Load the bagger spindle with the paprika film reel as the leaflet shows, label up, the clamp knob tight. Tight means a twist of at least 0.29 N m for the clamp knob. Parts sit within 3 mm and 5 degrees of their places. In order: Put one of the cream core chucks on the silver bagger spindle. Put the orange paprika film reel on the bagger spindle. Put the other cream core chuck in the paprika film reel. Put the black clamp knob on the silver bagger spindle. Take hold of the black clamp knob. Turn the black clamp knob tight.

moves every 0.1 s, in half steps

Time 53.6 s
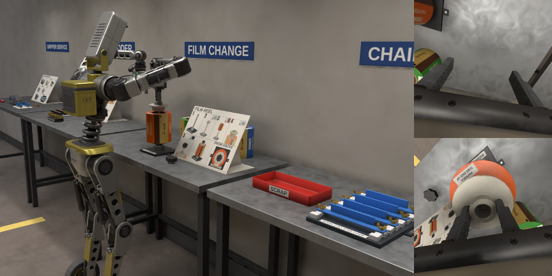C512 R435576828500600500472500596043e470521765 L402566887500600499431500572097e331511902

R500534500
R500530498
R500526498
R500520500
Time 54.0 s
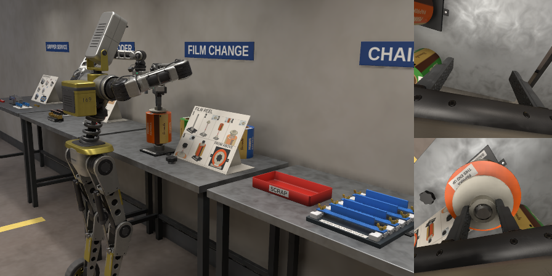C512 R435583828500600500472500596043e471524765 L402566887500600499431500572097e331511902

R500516500
R500508500
hold
hold
R500502500500500500529
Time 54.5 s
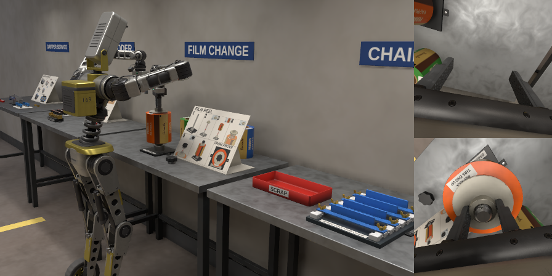C512 R435584828500600500472500596043e471526766 L402566887500600499431500572097e331511902

hold
hold
hold
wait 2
R500482500e496486496
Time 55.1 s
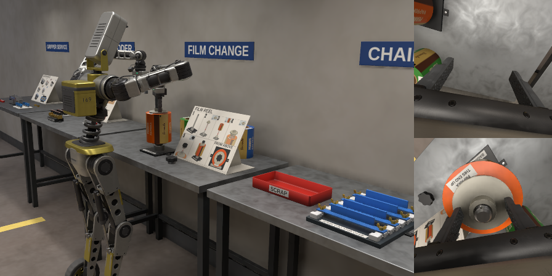C512 R435584828500600500472500596072e471526766 L402566887500600499431500572097e331511902

R500462500e493476493
R502438496
R505428485500498500509
R517446454500492500500
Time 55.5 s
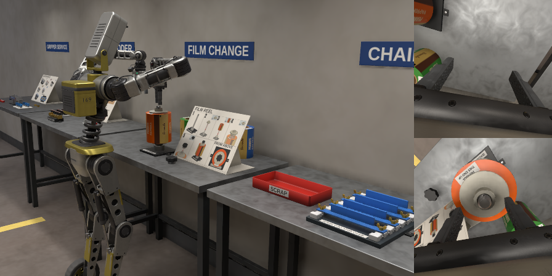C512 R435573826500600500471500596072e469520763 L402566887500600499431500572097e331512902

R530474423500486500500
R537506406498482502500
R537530406498478500500e503540395
R535548412498476500500e495544396
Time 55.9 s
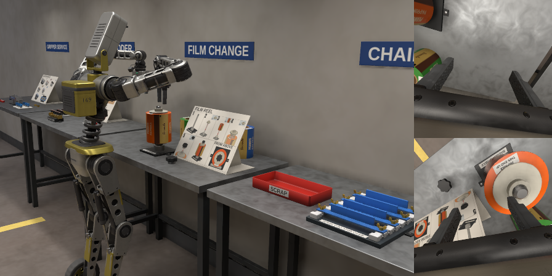C512 R442572808500600500459500591081e471526742 L402567887500600499431500572097e331512902

R534556414500476500500
R532564418500476500500
R531570425498478500500
R527576431498478498500
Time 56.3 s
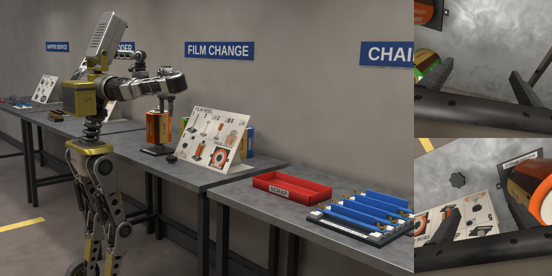C512 R450586790499600500443499582081e466538720 L402566887500600499431500572097e331512902

R526580435500476498500
R522584441500476500500
R521590448498478500500
R518594456498478500500
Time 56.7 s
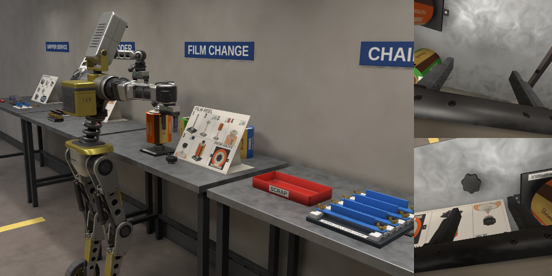C512 R455605777499600500430500571081e457547705 L402566887500600499431500572097e331512902

R514596464500478500500
R509592473500480498500
R506584483500486498500
R503566492500492500500
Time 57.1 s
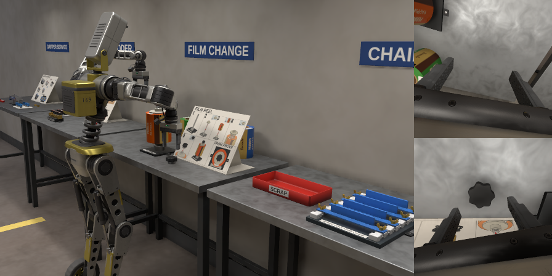C512 R457625771500600499420500560081e454550702 L402566887500600499431500572097e331512902

R502546496500496500500
R502524498
hold
hold
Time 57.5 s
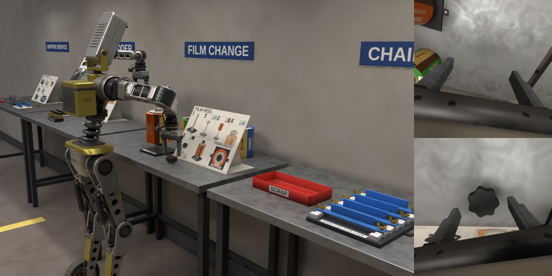C512 R457632770500600499419500559081e455551703 L402566887500600499431500572097e331512902

hold
R500508500502500500500
R500516500
R498524500
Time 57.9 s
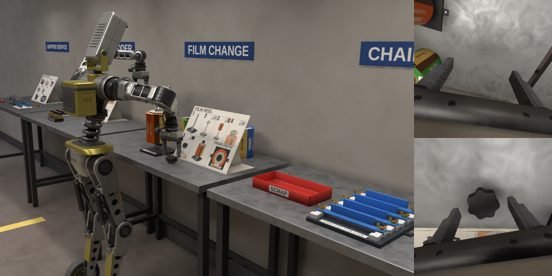C512 R457634770500600500419500559081e455551703 L402566887500600499431500572097e331512902

R500528502
R500528500
R500524500
R500518500
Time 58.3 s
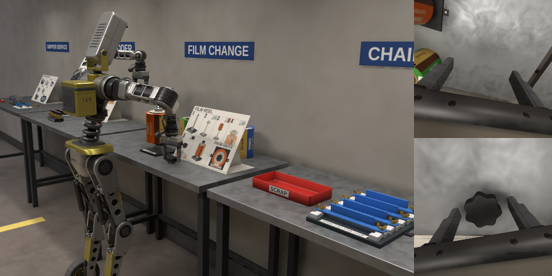C512 R457640770500600500419500559081e457552706 L402566887500600499431500572097e331512902

R500510500
R500504500
hold
hold
R500500500502500500460
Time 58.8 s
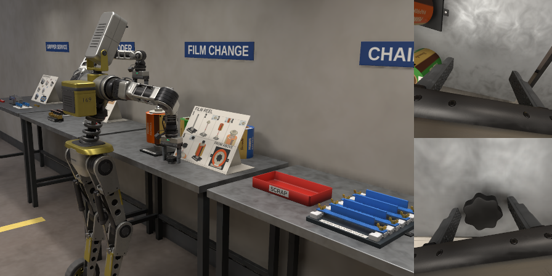C512 R457641770500600500419500559081e458552706 L402566887500600499431500572097e331512902

R500500500502500500460
R500500500500500500460
R500500500500500500490
R500496500500500500490
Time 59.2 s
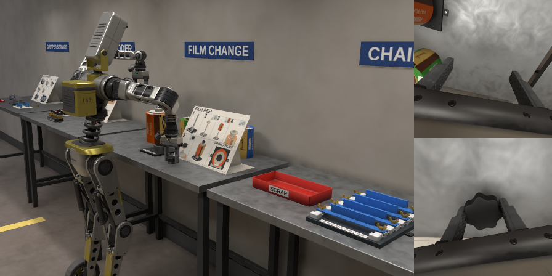C512 R457641770500600501419500559056e458552706 L402566887500600499431500572097e331512902

R500480500500500500490
R500460502
R497438510500496500500
R492422519500492500500
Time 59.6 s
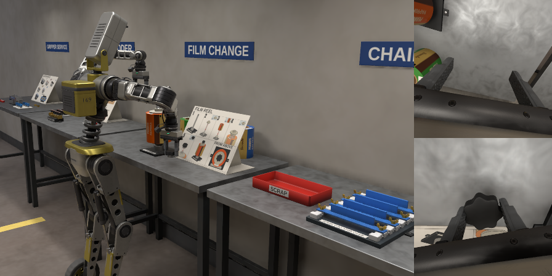C512 R457630772500600501418499557056e456551704 L402566887500600499431500572097e331512902

R489410529498484500500
R486404538498478500500
R483402546500476500500e529480533 Le502500500
R481402550500474500500e535470545
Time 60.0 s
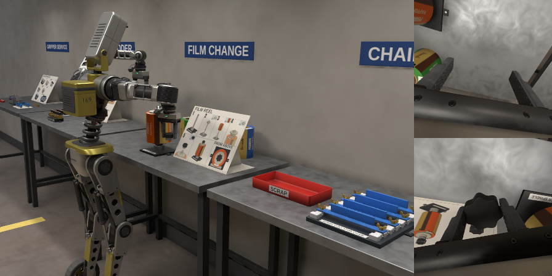C512 R453609780500600501410500543056e459548707 L402566887500600499431500572097e331512902

R479404552500474500500
R478410557500474500500
R476412561500474500500
R474416565500472500500
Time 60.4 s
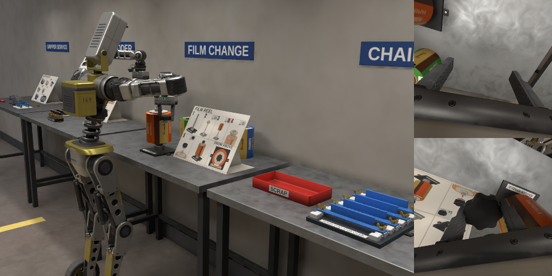C512 R448589793500600501403500524056e467539721 L402566887500600500431500572097e331512902

R473422571500472500500
R472428577500474502500e517442593
R468438584500474502500
R465452588500474500500
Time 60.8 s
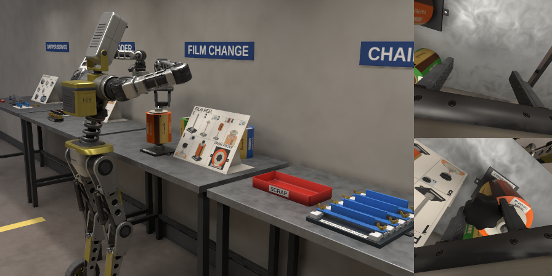C512 R442574810500600500400500504056e471527742 L402566887500600500431500572097e331512902

R466472586502478500500
R468492582502484500500
R476504565502490500500e493488569
R482510544e492492545
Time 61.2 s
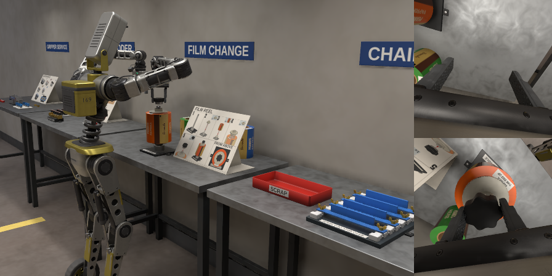C512 R435573826500600500400500493056e471523762 L402566887500600499431500572097e331511902

R492508521
R499502506500500500500
hold
hold
